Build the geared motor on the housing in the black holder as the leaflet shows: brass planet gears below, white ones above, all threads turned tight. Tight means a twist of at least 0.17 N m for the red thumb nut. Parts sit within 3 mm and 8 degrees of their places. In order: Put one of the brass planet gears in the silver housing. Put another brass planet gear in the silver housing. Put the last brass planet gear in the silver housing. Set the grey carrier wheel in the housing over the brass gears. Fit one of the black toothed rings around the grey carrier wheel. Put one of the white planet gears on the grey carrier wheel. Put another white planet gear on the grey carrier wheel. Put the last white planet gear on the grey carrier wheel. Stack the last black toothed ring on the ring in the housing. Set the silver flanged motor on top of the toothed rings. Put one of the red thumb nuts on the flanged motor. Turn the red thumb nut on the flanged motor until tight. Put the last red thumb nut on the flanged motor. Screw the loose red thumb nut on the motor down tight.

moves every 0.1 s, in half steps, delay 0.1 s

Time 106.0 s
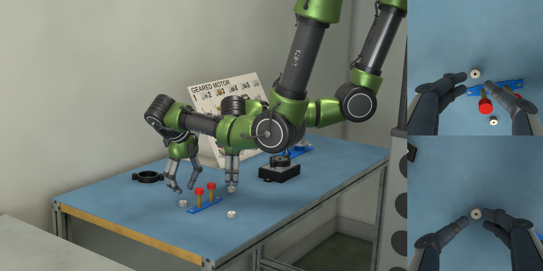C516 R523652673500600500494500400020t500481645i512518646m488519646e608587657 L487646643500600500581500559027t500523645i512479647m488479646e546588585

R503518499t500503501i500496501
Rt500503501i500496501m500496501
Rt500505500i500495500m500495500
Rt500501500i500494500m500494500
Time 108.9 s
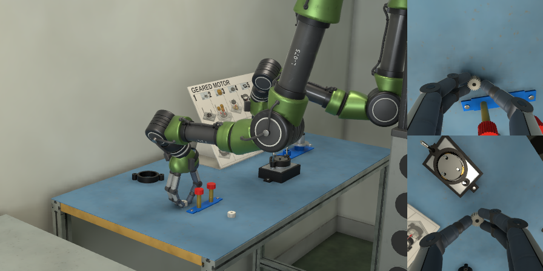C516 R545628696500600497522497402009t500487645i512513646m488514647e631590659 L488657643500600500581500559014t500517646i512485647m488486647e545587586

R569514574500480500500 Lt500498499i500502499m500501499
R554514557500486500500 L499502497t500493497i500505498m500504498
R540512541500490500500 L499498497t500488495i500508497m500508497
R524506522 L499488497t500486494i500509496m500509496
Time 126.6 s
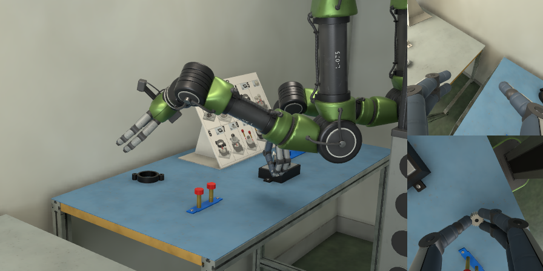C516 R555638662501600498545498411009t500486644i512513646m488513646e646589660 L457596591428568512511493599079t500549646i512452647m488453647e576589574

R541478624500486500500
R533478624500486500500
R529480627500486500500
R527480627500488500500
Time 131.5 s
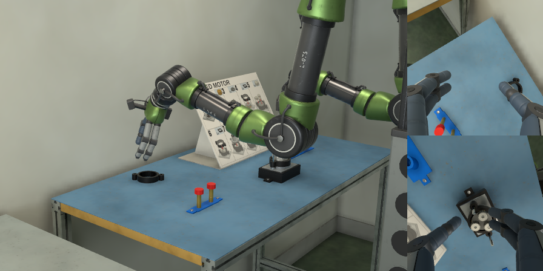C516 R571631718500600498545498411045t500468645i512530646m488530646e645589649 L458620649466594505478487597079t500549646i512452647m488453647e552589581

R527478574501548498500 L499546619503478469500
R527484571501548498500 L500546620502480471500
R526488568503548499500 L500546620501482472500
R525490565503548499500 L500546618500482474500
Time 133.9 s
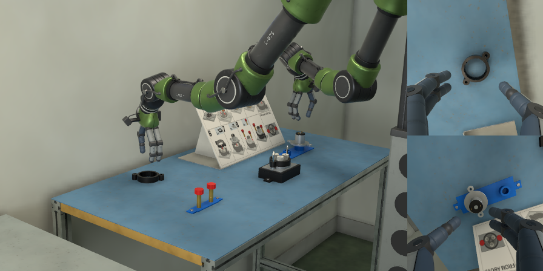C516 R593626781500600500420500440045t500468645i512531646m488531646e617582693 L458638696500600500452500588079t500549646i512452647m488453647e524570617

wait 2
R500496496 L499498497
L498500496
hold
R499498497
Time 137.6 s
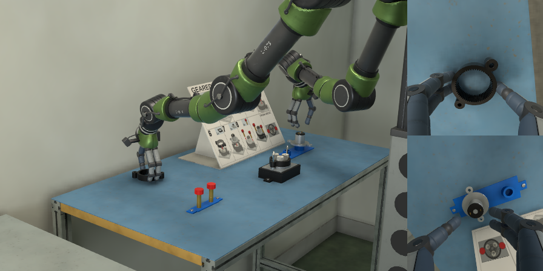C516 R592633781500600500420500440045t500468645i512531646m488531646e616589693 L457654696500600500452500588063t500540645i512460647m488459647e522574619

L502466497
hold
hold
hold
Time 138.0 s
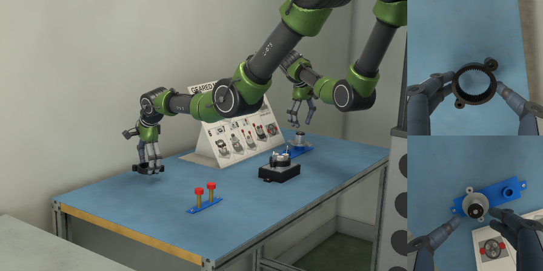C516 R592633781500600500420500440045t500468645i512531646m488531646e616589693 L457649696500600500452500588063t500540645i512460647m488460647e523576618

R501516498 L525484501500510500500
R500534500t500503500i500497500m500497500 L553472505500522500500
R501552498t500502500i500498500m500498500 L578460506502534501500
R501556498t500506499i500495499m500495499 L587458507500542500500
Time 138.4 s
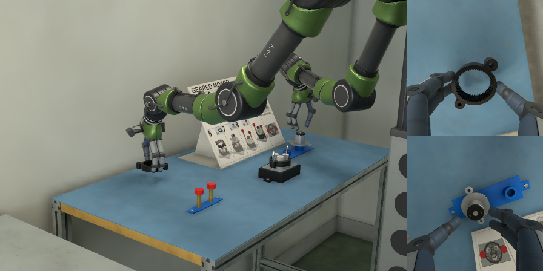C516 R592637781500600500420500440043t500469645i512529646m488530646e617589693 L463647697500600500459500591063t500540645i512460647m488460647e525578616

R502550497t500501500i500499500m500499500 L586458506500544500500
R501538498t500504500i500496500m500496500 L580460507500546500500
R499524497t500502501i500498501m500498501 L574462506500546500500
R499512497t500504501i500496501m500496501 L571462507500546500500
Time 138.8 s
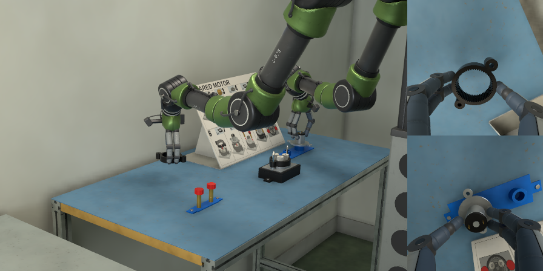C516 R592645781500600500420500440036t500473645i512526646m488526646e617589693 L477640698499600500484500599063t500540645i512460647m488460647e533583612

R499504497t500504500i500496500m500495500 L570464506500546500500
Rt500505500i500495500m500494500 L567466506500546500500
Rt500500499i500494500m500494500 L567468506501546498500
Rt500504499i500497499m500497499 L565468505499544497500
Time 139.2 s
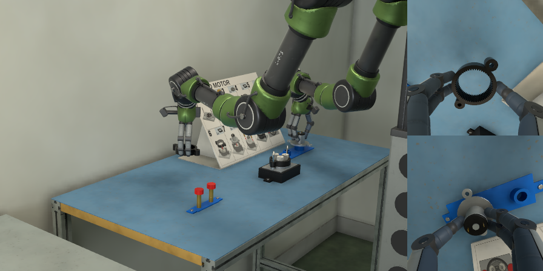C516 R592647781500600500420500440030t500476646i512523647m488523647e617589693 L489634700499600500512500599063t500540645i512460647m488460647e537585611

Rt500509497i500494497m500494497 L564470507499544497500
Rt500515496i500492497m500491497 L562470506500546500500
R501496498m500491497 L562474506500546500500
R502490497t500513496i500491497 L563476504500546500500
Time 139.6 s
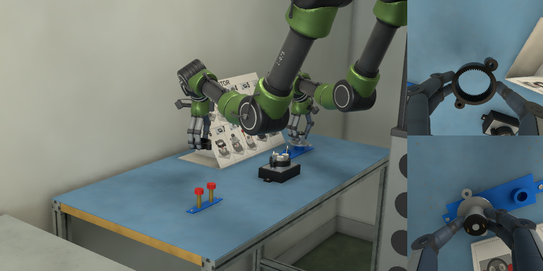C516 R592647781500600500420500440028t500477645i512522646m488522646e617589693 L500629701499600500539500592063t500540645i512460647m488460647e539586612

R500476496m500490497 L565480505500544500500
R499458497i500490497 L565482505500546500500
R499444497 L566486503500546500500
R501438498 L566490503498546499500
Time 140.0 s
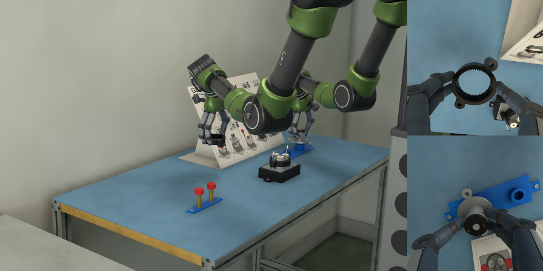C516 R592643781500600500420500440028t500477645i512522646m488522647e617589693 L512626703499600500563501578063t500540645i512460647m488460647e542586613

R502454497 L568494505498544499500
L570496506498544499500
L570500506500546500500
R499496497 L570502506500546500500
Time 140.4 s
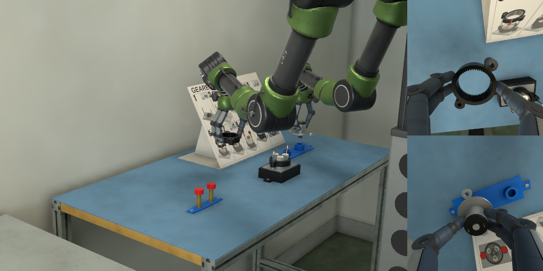C516 R592636781500600500420500440028t500477645i512522646m488522647e617589693 L524625704499600500582501558063t500540645i512460647m488460647e544585615

L571504507500546500500
L574504506500544500500
L576506507500544500500
L578506506499546497500
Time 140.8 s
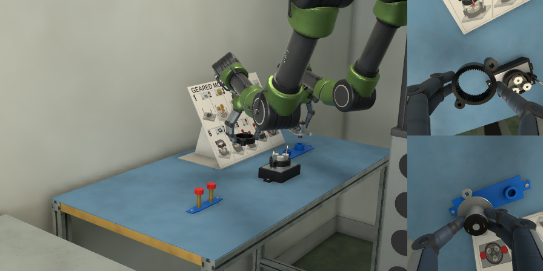C516 R592636781500600500420500440028t500477645i512522646m488522647e616589693 L536627706498600500594502533063t500540645i512460647m488460647e548584618

L583506507499546497500
L586508506498546499500
L590508507500544500500
L590508507500540500500
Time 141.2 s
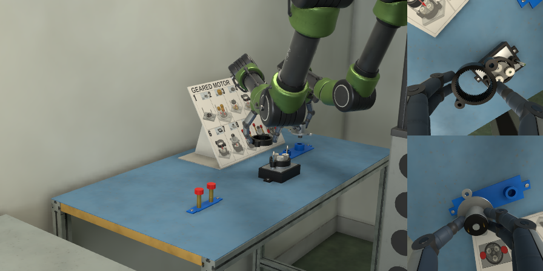C516 R592636781500600500420500440028t500477645i512522646m488522647e616589693 L551628707499600500600501506063t500540645i512460647m488460647e552583621

L578506506500532500500
L559504504500524500500
L535500501
hold
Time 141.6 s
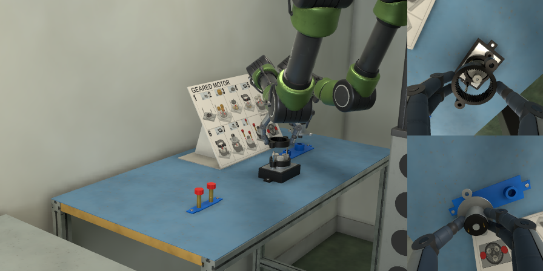C516 R592636781500600500420500440028t500477645i512522646m488522647e616589693 L564630709498600500599502487063t500540645i512460647m488460647e557582625

hold
hold
L500508500
L499518502501502498500
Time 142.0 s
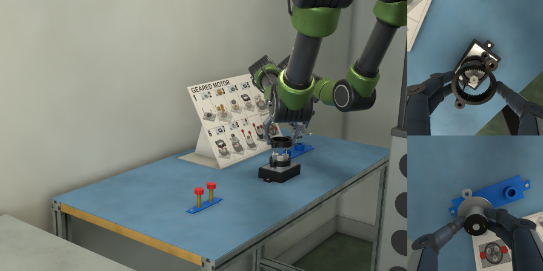C516 R592636781500600500420500440028t500477645i512522646m488522647e616589693 L565630709499600500599501486063t500540645i512460647m488460647e558581625

L499524502
L500522500
L499514497
L500506496
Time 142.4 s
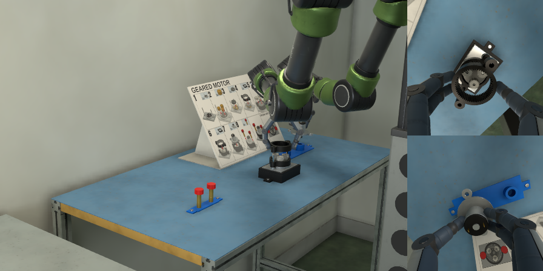C516 R592636781500600500420500440028t500477645i512522646m488522647e616589693 L565634710499600500599501485063t500540645i512460647m488460647e557581626

hold
hold
hold
L501506498
L501514498
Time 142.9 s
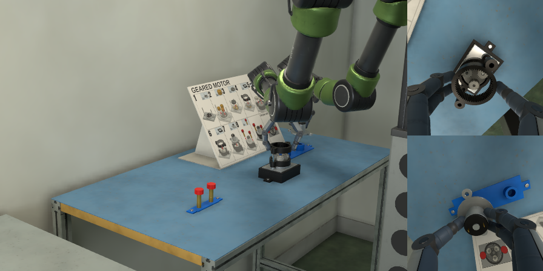C516 R592636781500600500420500440028t500477645i512522646m488522647e616589693 L565635709499600500599501485063t500540645i512460647m488460647e557581626

L499520497
L499520497
L499522497
L502520497
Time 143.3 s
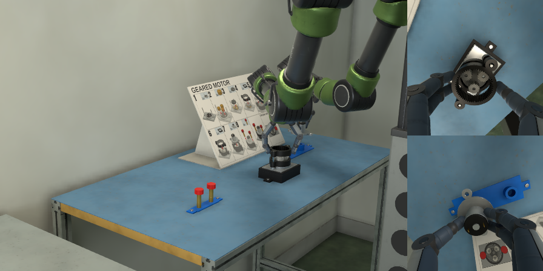C516 R592636781500600500420500440028t500477645i512522646m488522647e616589693 L565638709499600500599501485063t500540645i512460647m488460647e557581626

L502512497
hold
hold
hold
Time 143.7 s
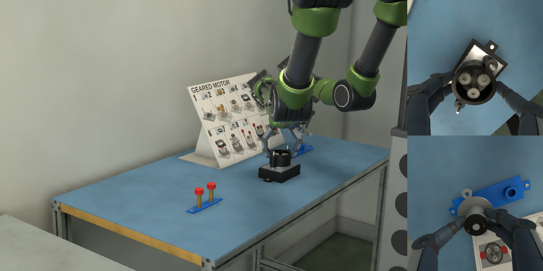C516 R592636781500600500420500440028t500477645i512522646m488522647e616589693 L565641709499600500599501485063t500540645i512460647m488460647e557581626

L499500497t500490499i500509499m500509499
R500494493500498500500 L499502497t500497500i500503500m500503500
R491482473500488500500 Lt500501500i500499500m500499500
R482470449500478500500 Lt500502500i500498500m500498500
R473460429500466500500 Lt500503500i500497500m500497500
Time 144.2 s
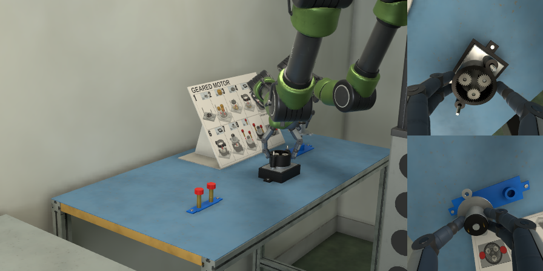C516 R592636780500600500421500439028t500477645i512522646m488522647e617589692 L565642710499600500599501485065t500541646i512459647m488459647e557581626

R473456422500460500500 Lt500501500i500499500m500499500
R473456422500454500500 L500496496t500506500i500495500m500495500
R475458426500454500500 L500490496t500505500i500496500m500496500
R475462430500454500500 L499468497500498500500
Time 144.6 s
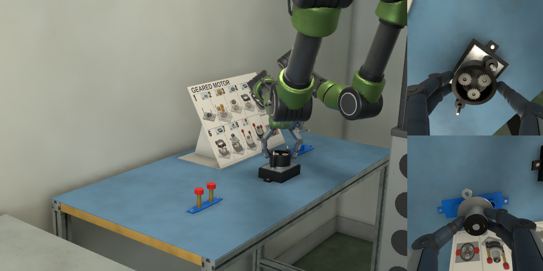C516 R587629768500600500437500423028t500477645i512522646m488522647e619593682 L565642709499600500599501485071t500544646i512456647m488456647e557581626

R476464433497454501500 L495446492500496500500
R475466435497454501500 L473438467500484500500
R475470435499454502500 L448448437500472500500t500496500i500504500m500504500
R476474433500454500500 L426472414500462500500t500488500i500511500m500511500
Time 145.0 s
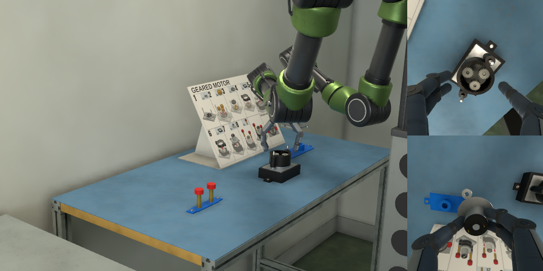C516 R583623757500600499461500408028t500477645i512522646m488522647e623595674 L563634708499600500599501488077t500548646i512453647m488453647e557582624

R477478431500454500500 L421490408500456500500i500511500m500511500
R477482431500454500500 L424504410500454500500t500488500i500512500m500512500
R477488434499454502500 L428508415500454500500t500488500i500512500m500512500
R476492433499454502500 L431508422500454500500t500498499i500502499m500502499
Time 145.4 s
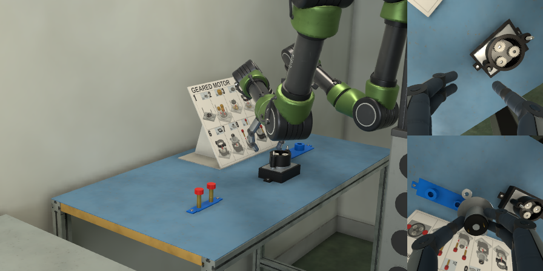C516 R578619745500600500488500401028t500477645i512522646m488522647e627597666 L550631694500600501599500513054t500536646i512465647m488464647e554590608

R474496432499454502500 L434506424500454500500t500493499i500505499m500505499
R473500429499454502500 L435506427500454500500t500499500i500502500m500502500
R474504428499454502500 L436508425499454502500t500494499i500505499m500505499
R474508425498454499500 L437508428499454502500t500498500i500502500m500502500
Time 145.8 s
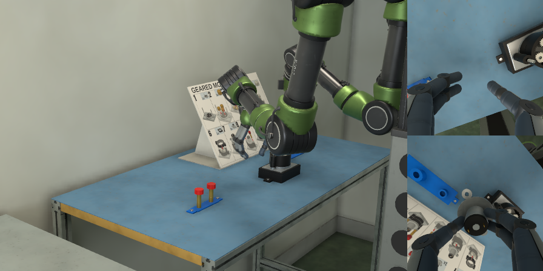C516 R574619734500600499516499401028t500477645i512522646m488522647e632597660 L538633681500600501592500540040t500528645i512471646m488471646e554594595

R471510421500456500500 L438508426499454502500t500497500i500502500m500502500
R469512417499456502500 L437508428500454500500t500493498i500505499m500505499
R470512415499458502500 L436508425500456500500t500499500i500501500m500501500
R475510426499466502500 L436506425500456500500t500496499i500504499m500504499
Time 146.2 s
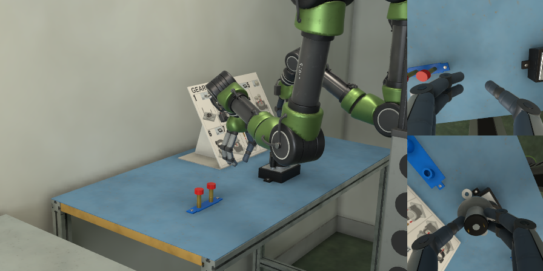C516 R568621720500600499542499409028t500477645i512522646m488522647e638597655 L527634668500600500577500564032t500524645i512475646m488475646e557596584

R479506442499474502500 L433506423500454500500t500504502i500499501m500499501
R489504465 L428508420499454502500t500504501
L425510416499454502500
L425510416499460502500
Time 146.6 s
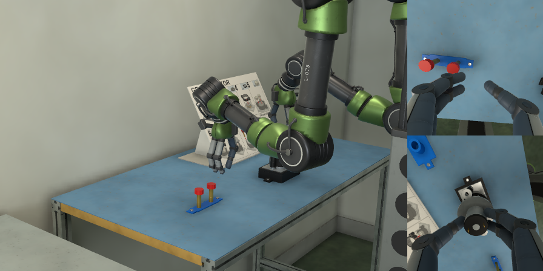C516 R564623710500600499558499418028t500477645i512522646m488522647e643597652 L514636655500600501557499582032t500525645i512476646m488475646e560597577

R501498498 L430508419500464500500
L442506434500472500500
L458504450499480502500
L477502472497488501500
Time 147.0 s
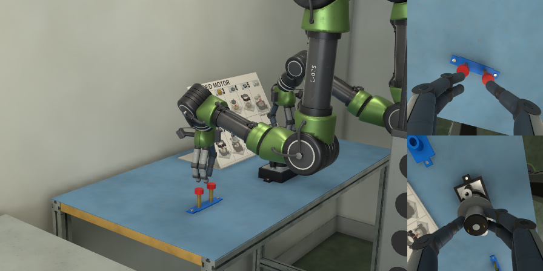C516 R564623709500600499558499418028t500477645i512522646m488522647e643597652 L502637641501600501537499593034t500526645i512475647m488475647e563597573

hold
hold
L501498498
hold
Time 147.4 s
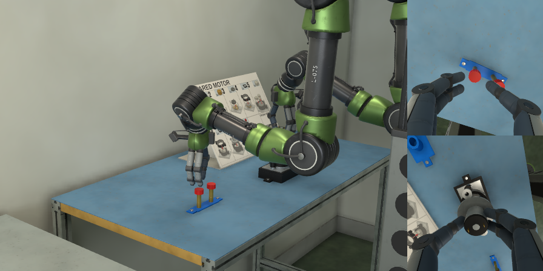C516 R564623709500600499558499418028t500477645i512522646m488522647e643597652 L499638638501600500531500595034t500526645i512475647m488475647e563597573

hold
hold
R503510499 L503518499t500499500i500501500m500501500
R502524501 L502538501t500495499i500505499m500504499
R502532501 L504548500t500498500i500502500m500501500
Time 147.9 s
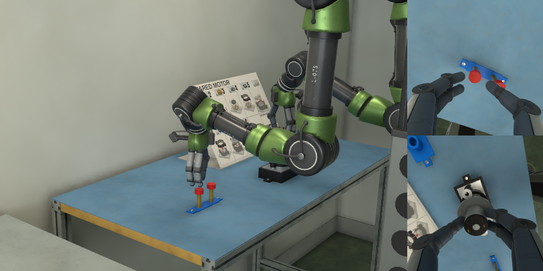C516 R564624709500600499558499418028t500477645i512522646m488522647e643597652 L499639638500600500532500595033t500526645i512476647m488475647e563597573

R503530499502498501500 L503542499t500495499i500504499m500505499
R503524499 L503528499t500497500i500504500m500504500
R503522499 L501514498t500497500
R501520498 L501506498t500497501i500503501m500504501
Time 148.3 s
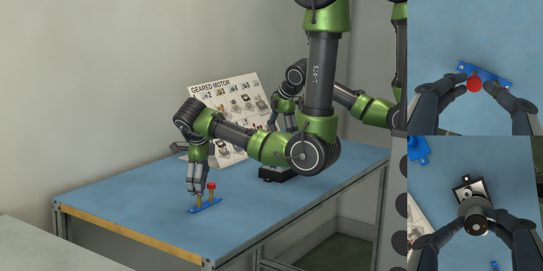C516 R564629709500600499559500419028t500477645i512522646m488522647e645596651 L499646638501600500532500595024t500521645i512480646m488480646e564597573

R501520498 Lt500497501i500504501m500504501
R501514498 Lt500496500i500504500m500504500
Lt500498500i500506500m500506500
Lt500498499i500502499m500502499
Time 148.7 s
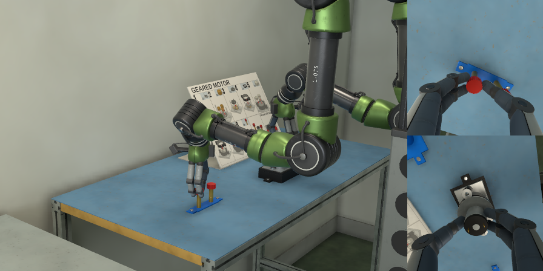C516 R564633710499600499559500419028t500477645i512522646m488522647e646596651 L499647638501600500532500595018t500519646i512483647m488483647e564597573

Lt500493497i500505498m500505498
L501496498t500487495i500508496m500508496
L503492499t500486495i500510496m500510496
L503482499t500488495
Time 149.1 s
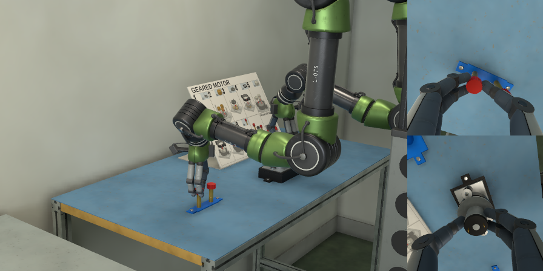C516 R564633710499600499559500419028t500477645i512522646m488522647e646596650 L499646638500600500532500595015t500517645i512484646m488485646e564597573

L503474499
L501464498
L501458498t500489496
L501468498
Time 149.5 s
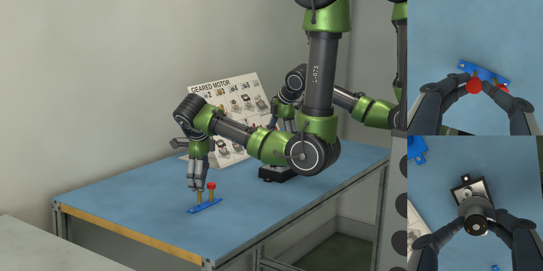C516 R564633710499600499559500419028t500477645i512522646m488522647e646596650 L499642638500600500532500595015t500517644i512484646m488485646e564597573

hold
hold
hold
R503502499t500509497i500493498m500492497
Rt500503499i500498499m500497499
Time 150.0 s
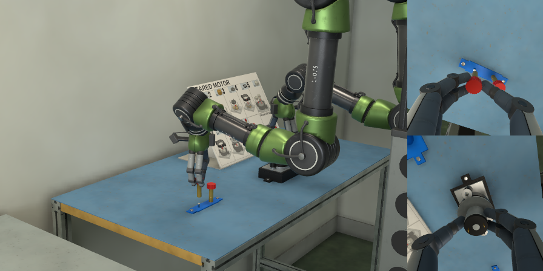C516 R564633710499600499559500419028t500477645i512522646m488522647e646596650 L499639638500600500532500595015t500517644i512484646m488485646e563597573

Rt500499500i500501500m500501500
R501500498t500498500i500502500m500502500
R501498498t500497500i500503500m500503500
Rt500499500i500501500m500501500
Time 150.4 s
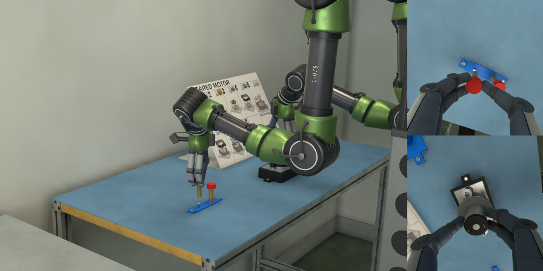C516 R564633710499600499559500419032t500475645i512524646m488524647e646596650 L499639638500600500532500595015t500517644i512484646m488485646e563597573

R501496498t500495500i500505500m500505500
R501490498t500496500
R501466498t500488500i500512500m500512500
R504442500500504500500t500482500i500518500m500519500
R514428511506516501500t500478500i500522500m500523500
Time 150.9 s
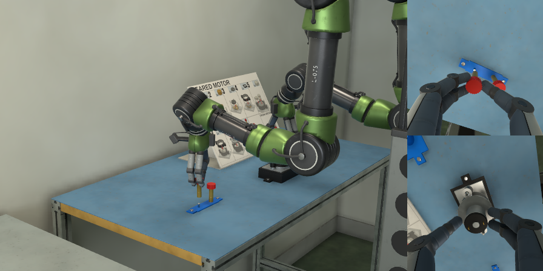C516 R564632709499600499559500419045t500468645i512531647m488530647e646596651 L499639638500600500532500595015t500517644i512484646m488485646e563597573

R526430526512530503500t500484500
R538444538516540505500
R544456544517542506500
R545468545517544506500m500501500
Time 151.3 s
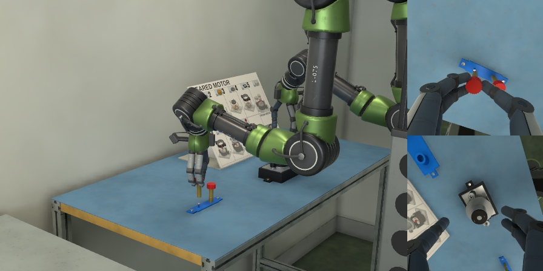C516 R568620713498600505546505412087t500447645i512551647m488552647e645596651 L499639638500600500532500595015t500517644i512484646m488485646e563597573

R544472544519544507500i500501500 L502494504
R541478540518544509500 L508476521
R540480539517542511500 L513452543
R540482539517542511500 L521428565
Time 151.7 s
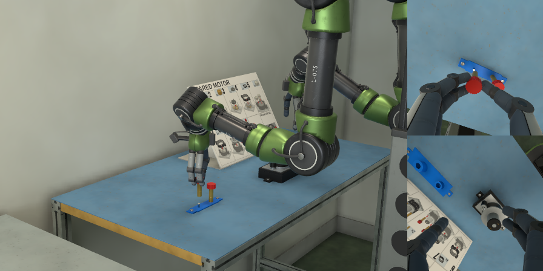C516 R575615721496599516521517404089t500446645i512552647m488553647e646596650 L499638639500600500532500595015t500517644i512484646m488485646e563597573

R538480538516542512500 L526414580
R536482537518542513500 L528406588
R537482535517542515500 L529404589500500500500
R537482535517542515500 L533404591
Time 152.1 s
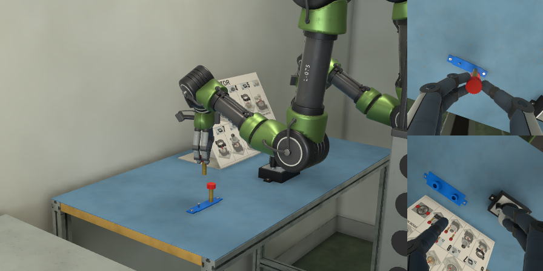C516 R581612728494596527494527404089t500446645i512553647m488553647e647596648 L503624652500600499532500595015t500517644i512484646m488485646e557597579

R537482535516540517500 L539410593499500502500
R535482534516540519500 L547422598
R537484535516540519500 L558438600
R535482534515540521500 L570456603
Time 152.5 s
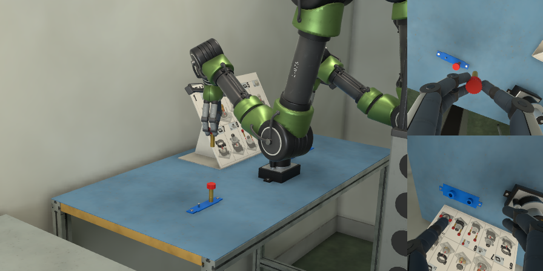C516 R588609735493592538468533411089t500446645i512553647m488553647e647596647 L509609668499600499532501595015t500517644i512484646m488485646e550594592

R537482535515538521500 L580472602500500500500
R535482534514538523500 L589486600
R537482535516538524500 L592496598
R536482537515538526500 L596504592500500500500
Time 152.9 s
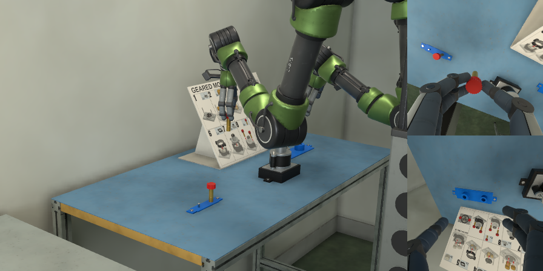C516 R594606742491587548444535425089t500446645i512553647m488553647e646596646 L522603686499600498532502595015t500517644i512484646m488485646e549591604

R536482537515536526500 L599510587
R538482538514536527500 L604520579500500500500
R540480539514536527500 L609528570
R541478540514534530500 L613536561
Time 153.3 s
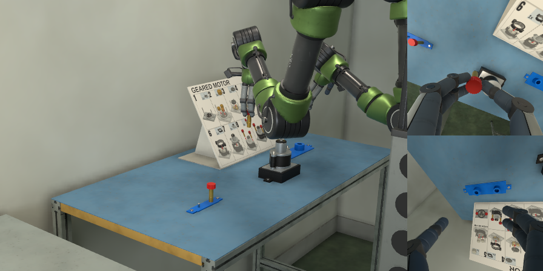C516 R600603749489581557424530443089t500446645i512553647m488553647e644596646 L540605702499600497531503595015t500517644i512484646m488485646e553588613

R543478541514534530500 L614540552
R545476545514532530500 L608540546
R546476547514532530500 L599538538500500500500i500511496
R544478544512526526500 L578532530
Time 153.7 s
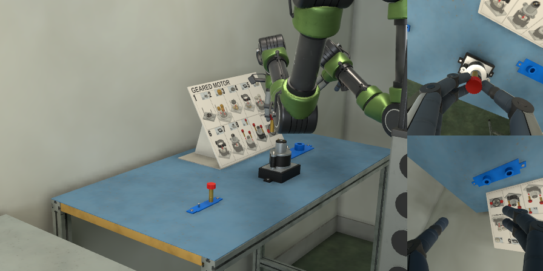C516 R608599757488574566409518462089t500446645i512553647m488553647e641596647 L559612713499600497532503595015t500517644i512484646m488485646e560586617

R536480537508520521500 L556522520
R524486522504512512500 L531512510
hold
R503496499502502501500
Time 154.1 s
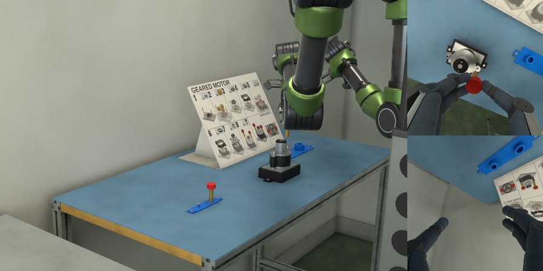C516 R614596764487568572403507476089t500446645i512553647m488553647e638597650 L571617718499600496532504595015t500517644i512484646m488485646e564585620

hold
hold
L498512499
L500528500501500498500
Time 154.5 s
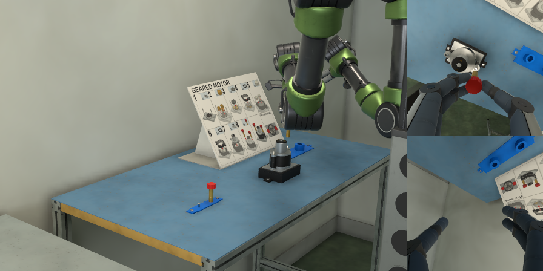C516 R615595765487568572403507476089t500446645i512553647m488553647e638597650 L571617717499600497532503595015t500517644i512484646m488485646e564585620

L500536500
L498534499
L499526497
L499518497
